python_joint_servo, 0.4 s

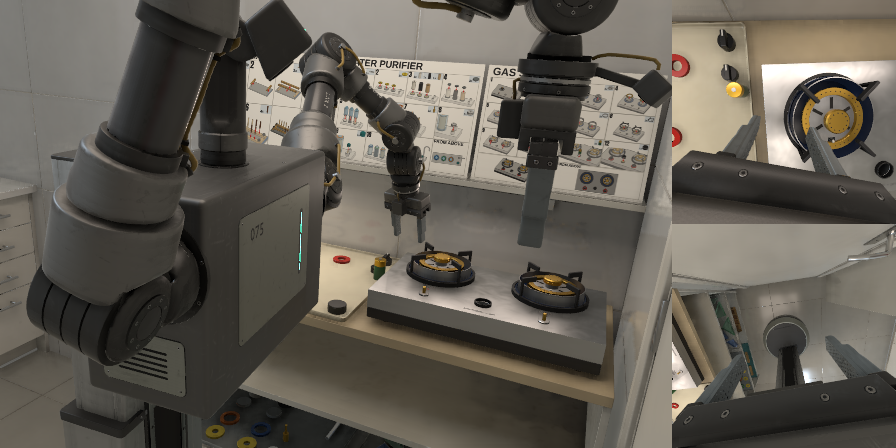R joints 164 -1 -141 93 -32 72 -172, 450 -77 479, 0 0 -100, 0 -100 0, 110. L joints 26 131 -68 115 -38 6 -19, 173 723 176, 10 24 -97, 93 -36 1, 64. Torso joints 723. Base. Camera 439 -655 631, -31 90 -30, 94 34 5
right.servo_j([2.858, -0.015, -2.456, 1.615, -0.554, 1.251, -3.004])
right.gripper.move(0.110)
left.servo_j([0.446, 2.287, -1.192, 2.009, -0.670, 0.101, -0.331])
left.gripper.move(0.064)
torso.move(0.723)
base.move(0.000, 0.000, 0.000)

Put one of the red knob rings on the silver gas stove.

right.servo_j([2.858, -0.017, -2.456, 1.613, -0.554, 1.251, -3.005])
left.servo_j([0.567, 2.253, -1.488, 1.903, -0.558, 0.052, -0.395])
